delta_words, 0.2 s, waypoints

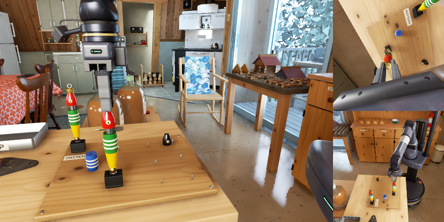R -123 123 423, 0 100 0, -10 0 99, 18. Camera 320, 0 31 95, 100 0 0

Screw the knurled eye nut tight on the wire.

R right 0 tipaway 0 open 14
